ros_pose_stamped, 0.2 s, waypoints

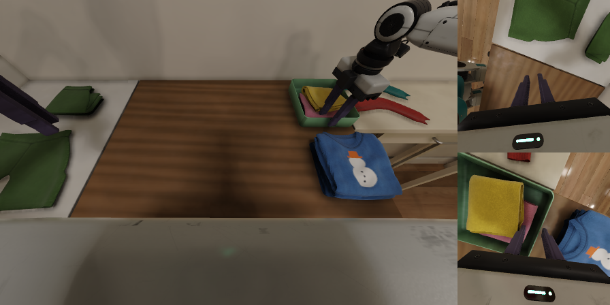R 516 -339 43, 0 0 -100, -98 -20 0, 44. L 360 386 178, 4 0 -100, 87 49 4, 22. Base. Head 0 58. Camera 139 0 422, 53 0 -85, 0 -100 0
right_pose: {position: {x: 0.5159, y: -0.3389, z: 0.0431}, orientation: {x: 0.776, y: -0.631, z: -0.001, w: 0.001}}
right_gripper: {position: 0.0441}
left_pose: {position: {x: 0.3604, y: 0.3860, z: 0.1778}, orientation: {x: 0.502, y: 0.864, z: 0.012, w: 0.018}}
left_gripper: {position: 0.0225}
base: {forward: 0.0000, left: 0.0000, turn_left: 0.000}
head: {pan: 0.002, tilt: 1.018}

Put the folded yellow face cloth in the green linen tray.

right_pose: {position: {x: 0.5144, y: -0.3390, z: 0.0436}, orientation: {x: 0.776, y: -0.631, z: -0.001, w: 0.001}}
left_pose: {position: {x: 0.3606, y: 0.3859, z: 0.1778}, orientation: {x: 0.502, y: 0.864, z: 0.012, w: 0.018}}
